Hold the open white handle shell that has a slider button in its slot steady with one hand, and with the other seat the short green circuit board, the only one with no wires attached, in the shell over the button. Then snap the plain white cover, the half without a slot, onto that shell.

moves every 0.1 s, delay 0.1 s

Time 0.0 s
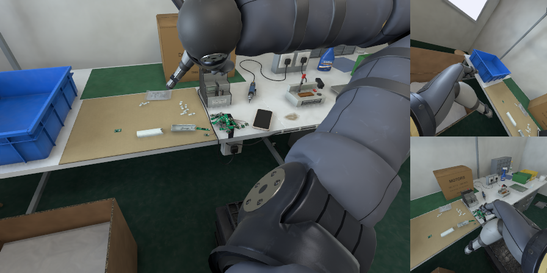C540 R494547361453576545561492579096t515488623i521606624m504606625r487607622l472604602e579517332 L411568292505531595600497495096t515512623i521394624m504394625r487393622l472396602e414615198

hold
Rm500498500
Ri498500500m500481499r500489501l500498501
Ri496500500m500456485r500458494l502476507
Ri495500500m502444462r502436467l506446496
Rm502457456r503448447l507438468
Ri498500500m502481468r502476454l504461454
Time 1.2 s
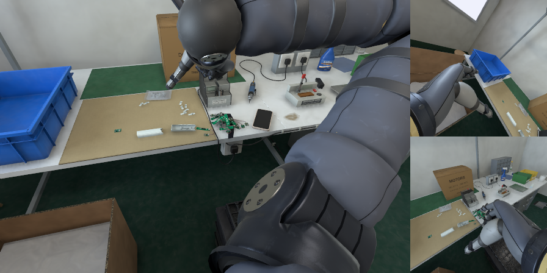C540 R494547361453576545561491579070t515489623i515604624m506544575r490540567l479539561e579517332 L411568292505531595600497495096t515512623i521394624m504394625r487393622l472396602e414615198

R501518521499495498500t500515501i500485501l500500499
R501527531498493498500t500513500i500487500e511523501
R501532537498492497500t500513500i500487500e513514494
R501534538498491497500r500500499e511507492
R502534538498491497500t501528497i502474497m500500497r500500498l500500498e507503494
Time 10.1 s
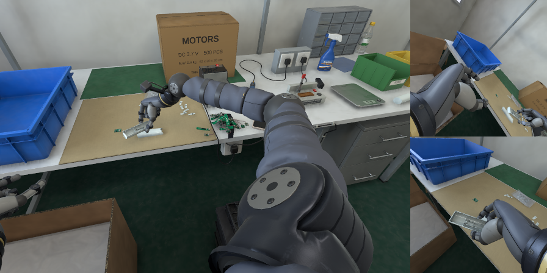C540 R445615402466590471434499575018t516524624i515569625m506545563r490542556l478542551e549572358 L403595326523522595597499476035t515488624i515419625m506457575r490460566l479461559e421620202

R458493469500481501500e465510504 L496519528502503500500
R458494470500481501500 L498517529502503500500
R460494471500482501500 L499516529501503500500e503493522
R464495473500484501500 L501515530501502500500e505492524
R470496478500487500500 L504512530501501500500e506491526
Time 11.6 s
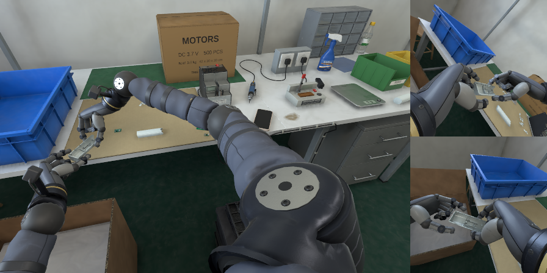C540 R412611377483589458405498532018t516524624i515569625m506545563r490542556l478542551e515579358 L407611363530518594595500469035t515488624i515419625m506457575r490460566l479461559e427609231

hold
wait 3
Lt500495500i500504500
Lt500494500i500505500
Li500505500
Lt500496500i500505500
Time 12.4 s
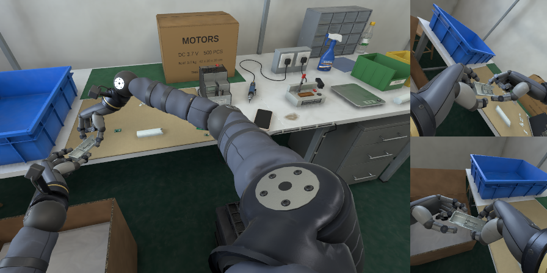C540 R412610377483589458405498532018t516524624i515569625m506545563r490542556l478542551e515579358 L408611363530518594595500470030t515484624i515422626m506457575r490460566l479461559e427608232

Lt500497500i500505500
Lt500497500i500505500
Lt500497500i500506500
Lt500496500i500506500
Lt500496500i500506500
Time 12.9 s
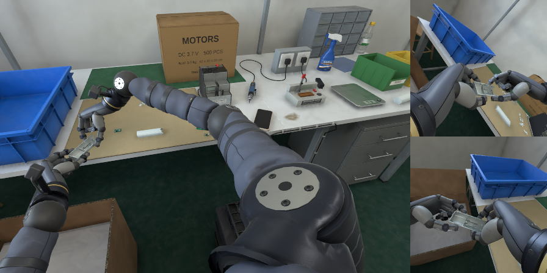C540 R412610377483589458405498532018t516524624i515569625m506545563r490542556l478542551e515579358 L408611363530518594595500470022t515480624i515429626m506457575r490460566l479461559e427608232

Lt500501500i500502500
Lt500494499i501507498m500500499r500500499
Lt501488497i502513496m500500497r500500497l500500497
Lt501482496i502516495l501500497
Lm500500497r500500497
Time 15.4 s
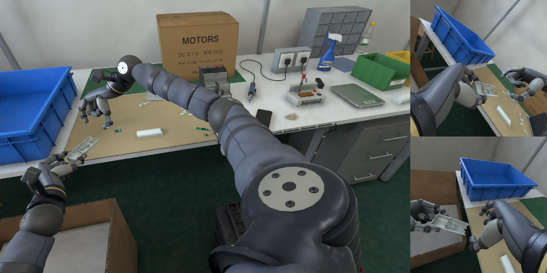C540 R414602390478592468409493541036t516511615i516582616m506544574r490540566l479539560e516575359 L407611361530518594595500470018t515477624i516433625m506455563r490457556l478458551e424608229

R503510540513513503500t499504498i499498501m500500499r500500499l500500499 L492500474
R503512539513514503500t500503498i500498498m500500501r500500499 L490500470
R502513537514514503500t500501497i500498496r500499500 L490500469
R501515535514514503500t501501499i501499498m500500501r500500501 L491500472
R499518533514514503500t500501499i500497499r500500501 L493500478
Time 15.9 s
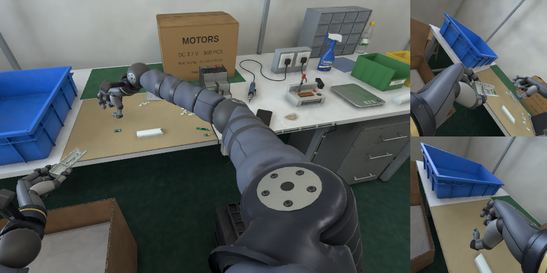C540 R416607413469595498422476558026t516519607i516575608m506544574r490540566l479539559e518576359 L402611346530519594595500470018t515477624i516433625m506455563r490457556l478458551e415610215

R497522530514514503500t500506499i501492498m500500497r500501498l500501499 L495500484
R494525524514513502500t500501500i500498500m500500499r500500499l500500501 L497500490
R489529515513512502500i500501501r500500501l500500501 Lt502481495
R487530507511511503500m500500502r500500501 L499500499
R489525502508508502500m500500501
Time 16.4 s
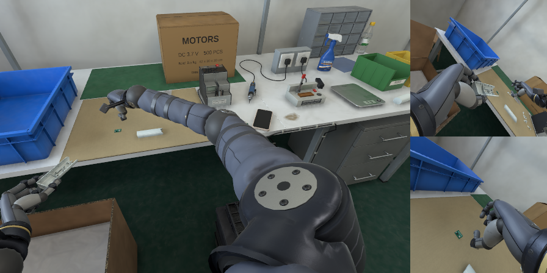C540 R414619428468590529439457567022t516521606i517572607m506544573r490540565l479539559e512583356 L400611338530519594595500470018t515477624i516433625m506455563r490457556l478458551e413611207

R492516501505505501500
R496507500503503501500
R499502499
hold
hold
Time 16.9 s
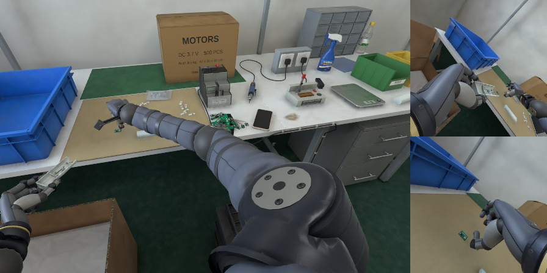C540 R410627430469586539447450568024t516520606i517573608m506544574r490540566l479539560e506590352 L399611338530518594595500470018t516477624i516433625m506455563r490457556l478458551e413611207

Ri500501500
Rt512507503i500507503m500500505r500500501
R500500500t537525501i500528509m498511532r500500517l500500504
Rt549545491i503553500m497554551r496527548l496508530
Rt539559475i507555490m498598530r493578547l487542544
Rt510561465i509541482m500599496r493598517l479576525
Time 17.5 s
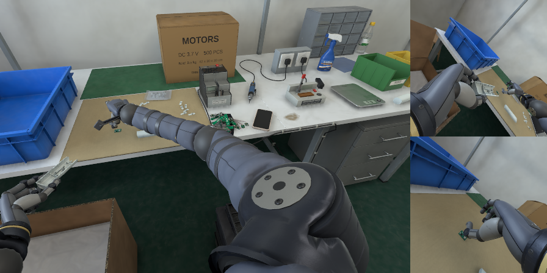C540 R410627430469586539447450568023t550540609i516601617m504554607r490541586l480539568e506590352 L399611338530518594595500470018t516477624i516433625m506455563r490457556l478458551e413611207

Rt492544473i507517489r496576488l484575497
Ri504507494m501513491l494540487
Rt492505499i498491508m500492506r500510492l499513490 Lt503482495i501517495
Rt495487510i492463524m499456520r501482512l500496503
Rt490471514i490430528m500413501r504430513l506465514
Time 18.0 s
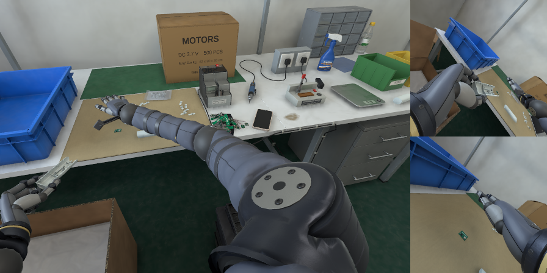C540 R410627430469586539447450568026t559602575i525640601m504646610r482640602l459617591e506590352 L399611338530518594595500470018t516477624i516433625m506455563r490457556l478458551e413611207

Rt479459509i495422516m502408465r507404480l515429498
Rt469457497i500440502m503440451r506424454l517429470
Rt475468494i502470496m502480465r504467452l508456459
Ri500491498m501497488l504488470
Rt494494497i500497499m500499495r500500492l503500489 Lt500482496
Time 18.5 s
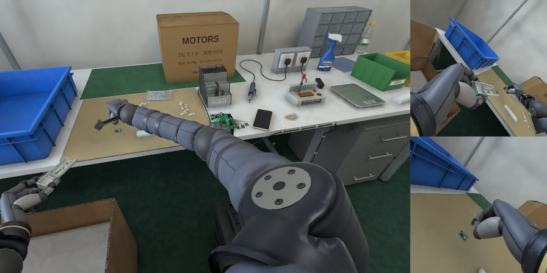C540 R410627430469586539447450568000t530552584i517552626m506544580r490540575l474539572e506590352 L399611338530518594595500470017t518476624i515433625m506455563r490457556l478458551e413611207

R500501500t496498498i500497499r500500497l501500495
R499507501l501501498
R497515502t498498499m500500499r500500499
R496523503t499499498
R497526503
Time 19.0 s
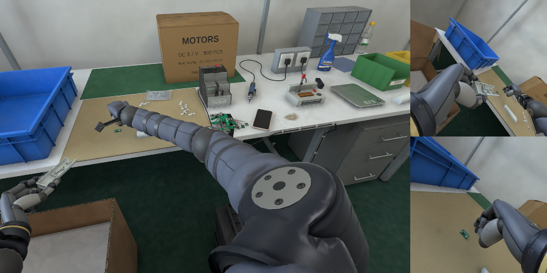C540 R410630430469586539446450568000t522545582i517548625m506544575r490540566l477539560e504591351 L399611338530518594595500470018t517477624i515433625m506455563r490457556l478458551e412611207

R499522501 Lt499482495i503518495
R500514500
R500506500
hold
Ri500499500
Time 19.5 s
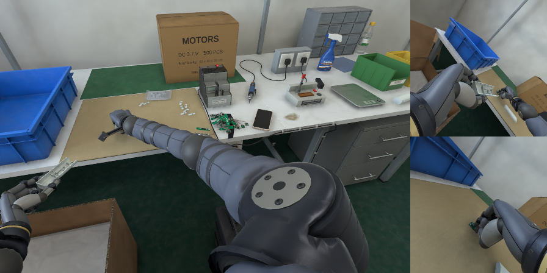C540 R409640431469586539446450568000t521544580i517548625m506544574r490540566l477539560e498593347 L399611338530519594595500470017t515476624i515432625m506455563r490457556l478458551e413611207

Ri500498500
Ri500499500
R501501500
R501502500
R501502499i500499500
R502502497
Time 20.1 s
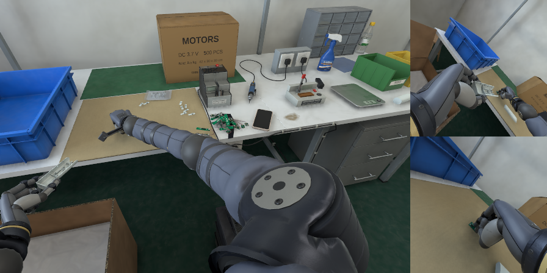C540 R409640431468586539447449568000t521544580i517548624m506544574r490540566l477539560e499593347 L399611339530518594595500470017t515476624i515432625m506455563r490457556l478458551e413611207

R504502494i500499500
R506502491
R508502488e521506504
R509502485e524506504
R511502482e525509501
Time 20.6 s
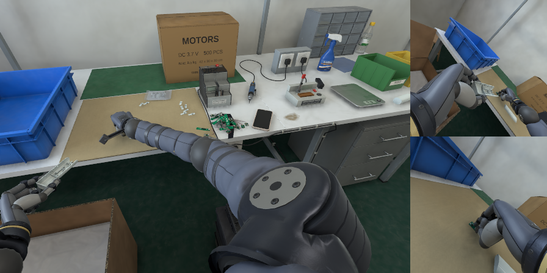C540 R411640427468586540447449568000t521544580i517549625m506544574r490540566l477539560e505596348 L399611339530518594595500470017t515476624i515432625m506455563r490457556l478458551e413611207

R513502479
R516501478i501497499
R517501477i501496499
R520502478
R522502480
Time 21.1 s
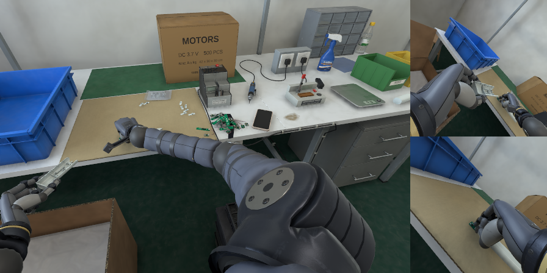C540 R419640416468586540447449568000t521544580i517549625m506544574r490540566l477539560e520601348 L399611339530518594595500470017t515476624i515432625m506455563r490457556l478458551e413611207

R525502485i500497499
R526502490i500497499
R525502493
R522502495
R518502497
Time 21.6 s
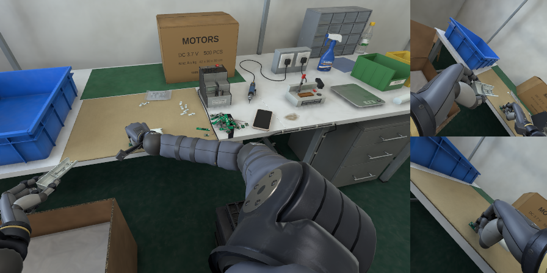C540 R431640409468586540447449568000t521544580i517547624m506544574r490540566l477539560e536601348 L399611339530518594595500470017t515476624i515432625m506455563r490457556l478458551e413611207

R515502498e515492503
R511502498i500499500e511493503 L500500500
R507501499
R503494499
R501486499 L500500500
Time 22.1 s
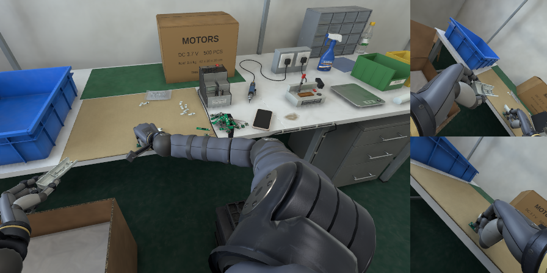C540 R439640408468586540447449568000t521544580i517546624m506544574r490540566l477539560e543598349 L399611338530518594595500470017t515476624i515432625m506455563r490457556l478458551e412611207

R500476500i500501500
R500470500
R499474500
R500483500
R500492500i499504501
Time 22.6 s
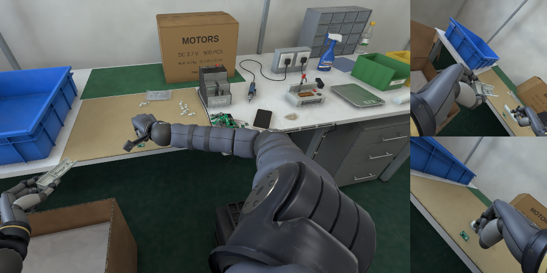C540 R439628408469586540447450568000t521544580i518545623m506544574r490540566l477539560e545592351 L400611338530518594595500470017t515476624i515432625m506455563r490457556l478458551e412611207

hold
hold
Rt500501500i500502501
Rt500501504i499510503
Rt498492529i498525505
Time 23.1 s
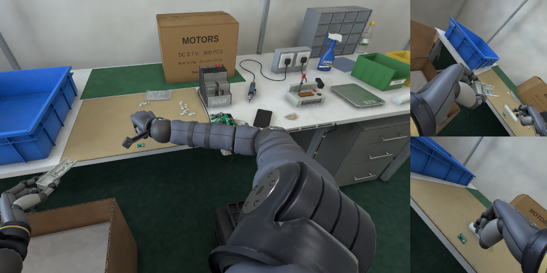C540 R439626408469586539446450568000t521544580i518546624m506544574r490540566l477539560e545591352 L400611338530518594595500470017t515476624i515432625m506455563r490457556l478458551e412611207

Rt496468543i497544503l501500500
Rt495450537i498550498
Rt496451517l501500500
Rt498473501i500520495
Rt499488498
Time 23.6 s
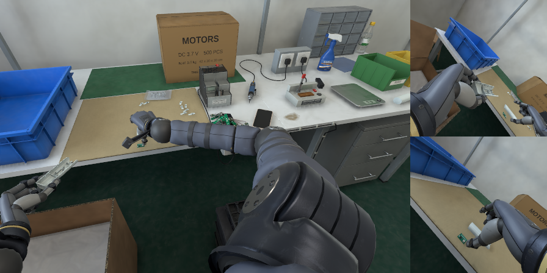C540 R439626408469586539446450568062t516495625i515601625m506544574r490540566l478539560e545591352 L400611338530518594595500470017t515476624i515432625m506455563r490457556l478458551e412611207

Rt499495499
hold
hold
R500500499499504501500t500503501i500497501
R500501499498508503500t500511501i500488501
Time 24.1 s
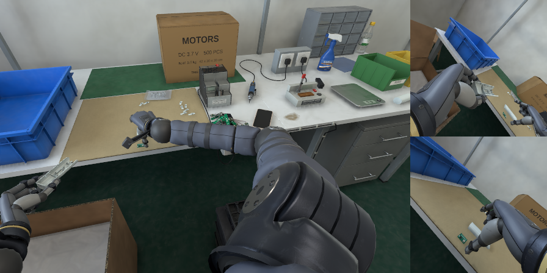C540 R439626408469586540447450568071t515488623i515603624m506544574r490540566l478539560e545591352 L400611338530518594595500470017t515476624i515432625m506455563r490457556l478458551e412611207

R499503498497512504500i500488501
R499504498497516505500t500512500i500490497
R499503498497518506500t500509496i500491489
R499503498497518507500t500511490i501488482e483516492
R499503498496518507500t501512483i501489485
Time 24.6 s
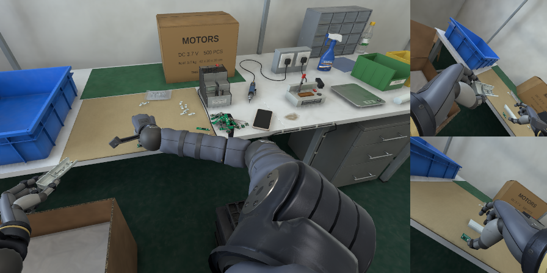C540 R439628407472586542472450582044t515505623i515584619m506544574r490540566l478539560e540600348 L400611338530519594595500470017t515476624i515432625m506455563r490457556l478458551e412611207

R500503497496518506500t501509486i501492492
R500504498497518506500t501508491i501497498
R499503498497517506500t500504497i500498500
R499503498496517506500t500504499i500499500
R500503498496518506500i501496499m500500499l501500499
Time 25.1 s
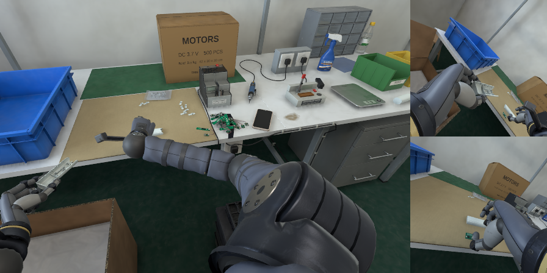C540 R439630406475586545507455589026t516518607i516575608m506544574r490540566l478539560e529608343 L400611338530519594595500470017t515476624i515432625m506455563r490457556l478458551e413611207

R499504498497518506500t500501500i500499500m500500499l501500500
R499503498497518506500t500501500m500499500
R499503498496518506500m500500501
R499503498496518506500i500501500e476501494
R500503498497517506500
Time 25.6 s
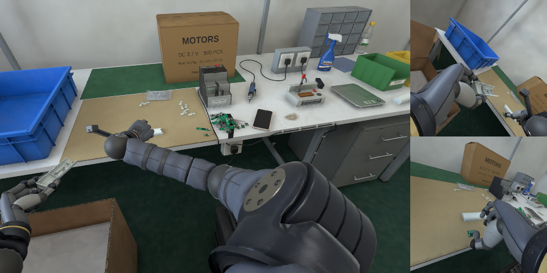C540 R439632405481587546542465584023t516520607i516573608m506543574r490540566l479539560e515612338 L400611338530519594595500470017t515476624i515432625m506455563r490457556l478458551e413611207

R500503499497517506500
R499503499496518507500
R499503498496518507500
R499503498496518506500
R500503498496517506500
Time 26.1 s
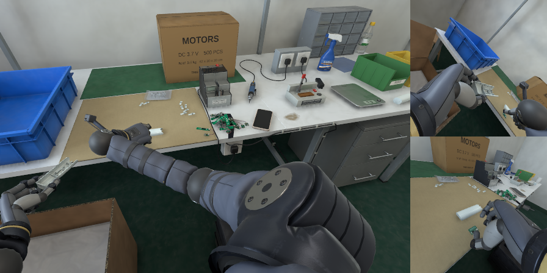C540 R439634405485588546571477567024t516520607i517574608m506544575r490540566l479539560e502612334 L400611338530518594595500470017t515476624i515432625m506455563r490457556l478458551e413611207

R500503499497517506500
R500503499497518506500
R499503498496518506500
R499503498496517506500
R500502499497516506500
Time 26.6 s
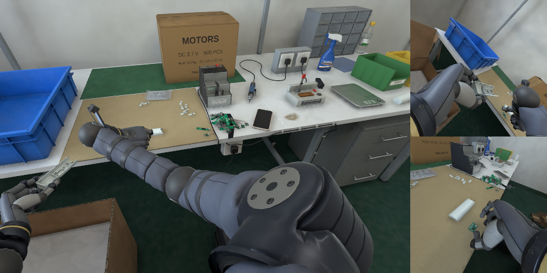C540 R439636404490589544591491540024t516520607i517574608m506544575r490540566l479539560e490607331 L400611338530518594595500470017t515476624i515432625m506455563r490457556l478458551e413611207

R500502499497515506500
R500502499497512504500
R500501499498508503500
R500500499499504502500
hold
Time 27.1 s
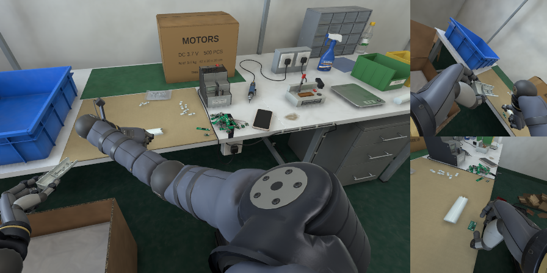C540 R439637403492591542598500520024t516520607i517574608m506544575r490540566l479539560e482601331 L400611338530518594595500470017t515476624i515432625m506455563r490457556l478458551e413611207

R500500500
hold
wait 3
R500502505
R500505509
R500512509
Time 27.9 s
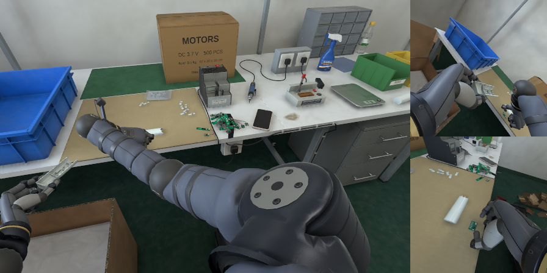C540 R438638405492591542598500519024t516520607i517574608m506544575r490540566l479539560e481600331 L400611338530518594595500470017t515476624i515432625m506455563r490457556l478458551e412611207

R500518507
R500516503
R500510501
hold
R501504500
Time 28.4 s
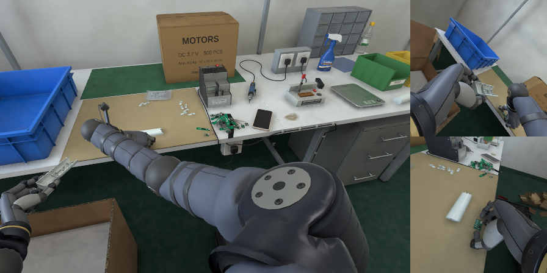C540 R438644407491590542598500519023t516520606i517574607m506544575r490540566l479539560e479598332 L400611339530518594595500470017t515476624i515432625m506455563r490457556l478458551e412611207

Rt500499500
hold
Rt501504501i500496501
Rt500504501
Ri500496501
Rt500504500i501495500
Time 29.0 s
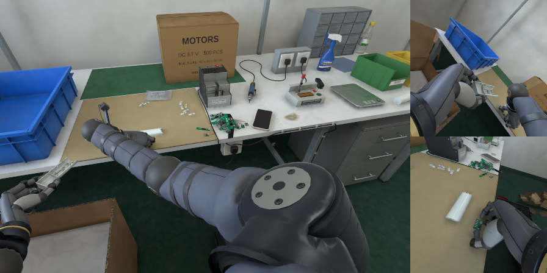C540 R438644407491590542598500519020t517522606i517571608m506544575r490540566l479539560e479598332 L400611339530518594595500470017t515476624i515432625m506455563r490457556l478458551e412611207

Ri501495500
Ri501495500
Rt499503500i500495500
Ri500495500
Ri500498500
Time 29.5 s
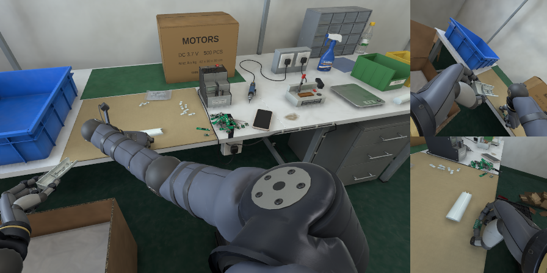C540 R438644407491590542598501519014t518525607i518564608m506544575r490540566l479539560e479598332 L400611339530518594595500470017t515476624i515432625m506455563r490457556l478458551e412611207

Rt499501499i500498499m500500499r500500499l500500499
Rt500504498i501496498m500500497r500500497l500500497
hold
Rt500504499i501494498m500500497r500500497
Rm500500497r500500497l501501497
Rm500500497
Rm500500497r500500497
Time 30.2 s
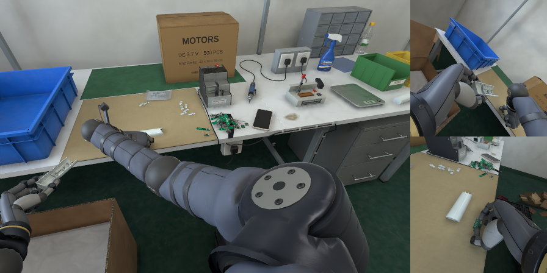C540 R438644407491590542598500519013t518526607i518565608m506544571r490540562l479539556e479598332 L400611339530518594595500470017t515476624i515432625m506455563r490457556l478458551e412611207

Rm500500497r500501497l500500498
R501502500
R501495500m500500497r500501497l500500498
R501485500
R499468498500496500500t499503498i501495498m500500497r500501498l500501498 L501500503
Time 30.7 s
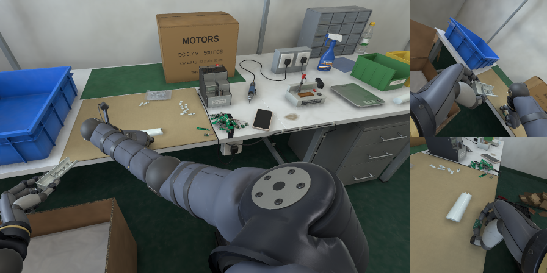C540 R438642407492591541598500520013t518526607i518565608m506544566r490541558l479540553e479598331 L400611338530519594595500470017t515476624i515432625m506455563r490457556l478458551e413611207

R496454494500491500500t498501498i500496498m500501499r500502500l500501499e512505506 L502499506
R493448491500487500500m500501501r500501501l500501501e513503508 L504499511e501496511
R492448490500484499500m500500502r500500502 L506500516
R490451488500483499500t500502499i501495498l501500502 L508500522
R488454487500482500500t500503499l501500500 L508500526
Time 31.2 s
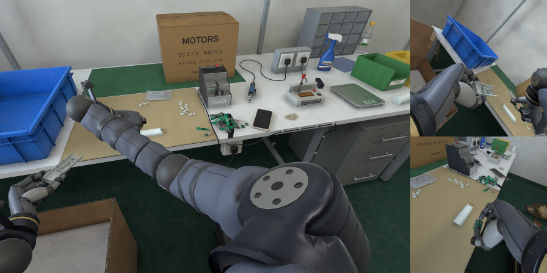C540 R435617403483591539592500540014t517526606i517565608m506544566r490542558l478541553e485599335 L401611344530518594595500469017t515476624i515432625m506455563r490457556l478458551e414610211

R486460484500481500500m500500499r499501499 L509500530
R485468481500481500500l500500499 L510500531e512490531
R482478479500481500500 L510499527e507486527
R479485477500481500500t500501499i501496499 L507500521e505487521
R477491475500481500500m500500502r500499501l500499501 L505500515e504491516
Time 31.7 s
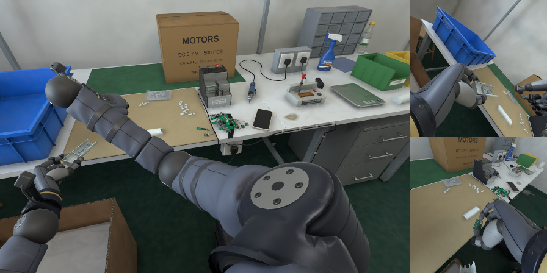C540 R426599392471591531572500570013t517526607i518565608m506544565r490542558l478541552e486599336 L406611360530518594595500469017t515476624i515432625m506455563r490457556l478458551e420606227

R477496474500481500500r500499502l501499502 L503500510e503493510
R477499474500481500500m500500502
R478500476500482501500 L501499501
R481504479499483500500
R486507484499485500500
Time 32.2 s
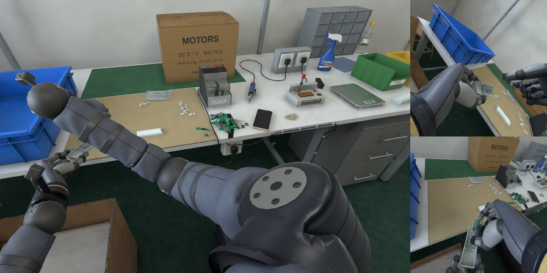C540 R413598379462590519543500590013t518526607i518565608m506544567r490541560l479540554e485601333 L408611363530518594595500470017t515476624i515432625m506455563r490457556l478458551e421603232

R493510492500490501500 Lt500483495
R498511498500494501500
R500508500500497500500
hold
hold
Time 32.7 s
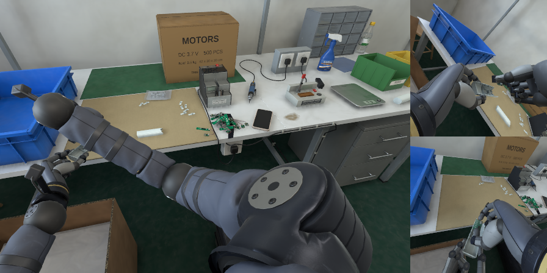C540 R410602375460591513530500595013t518526607i518565608m506544567r490541560l479540554e487605332 L408611363530519594595500470017t514476624i515433625m506455563r490457556l478458551e421603232

hold
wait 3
R502505500
R504512500500501500500
R504519500
R503521500
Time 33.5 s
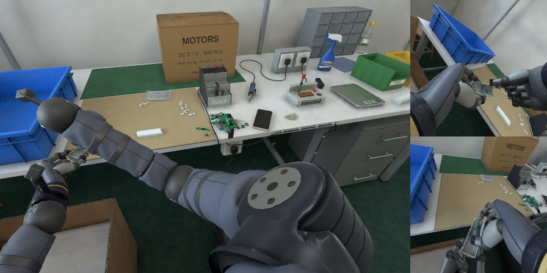C540 R411606375460591513531500595013t518526607i518565608m506544567r490541560l479540554e489606332 L408611363530518594595500470017t514476624i515433625m506455563r490457556l478458551e421603232

R501518500
R500512500 Lt503482496
R500505499
hold
hold
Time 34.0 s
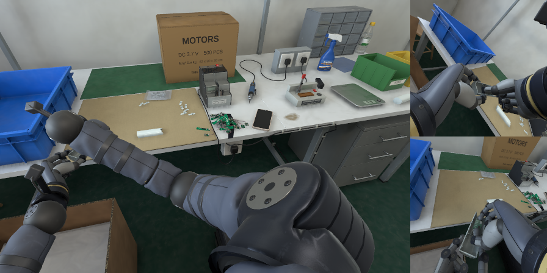C540 R412613375460591513531500595013t518526607i518565608m506544567r490541560l479540554e492610330 L408611363530519594595500470017t515476624i515433625m506455563r490457556l478458551e421603232

R500500500i500497499m500500501
Rt500500499i500499500m500500501
Rt500499500i500501500m500500499
Rt500497500i500502500m500500499
Rt500496501i500504500
Rt500496500i500504500
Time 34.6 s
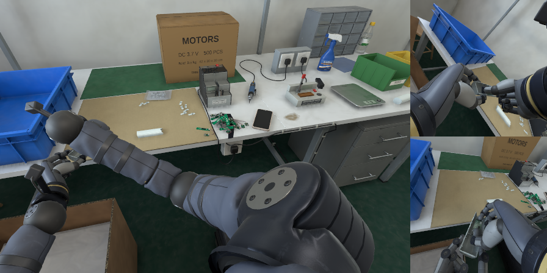C540 R412613375460591513531500595015t518525607i518565609m506544567r490541560l479540554e492610330 L408611363530518594595500470017t515476624i515433625m506455563r490457556l478458551e421603232

Rt499499500i499504500m500500503r500500502l500500502
Rt499501499i499502499m500499505r500498503l500499504
Rm500500506r500498503l500499504
Rm500500504r500499503
hold
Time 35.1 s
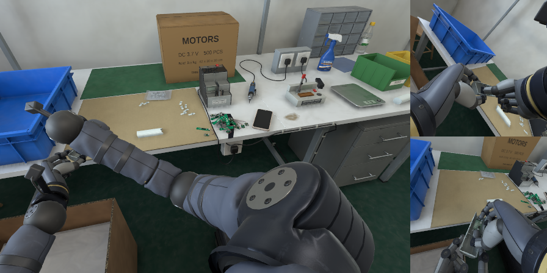C540 R412613375460591513531500595019t517523607i517570608m506543571r490540563l478539558e492610330 L408611363530518594595500470017t515476624i515433625m506455563r490457556l478458551e421603232

Rm500500501r500500502
Rr500500502
R500498500
R500491500
R500483500l500500501
R500478501500494500500
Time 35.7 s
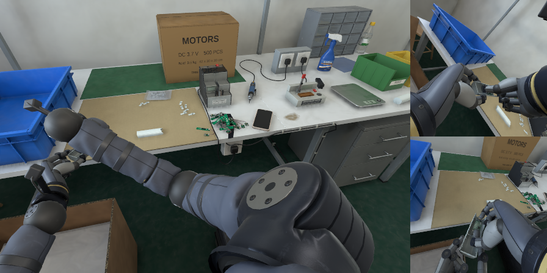C540 R412610375460591513531500595019t517523606i517570608m506544574r490540566l478539559e491610330 L408611363530519594595500470017t515476624i515433625m506455563r490457556l478458551e421603232

R501477502500488500500
R502483503500484500500
R501490504500482500500l501500500
R501495504500481500500
R501497504500481500500
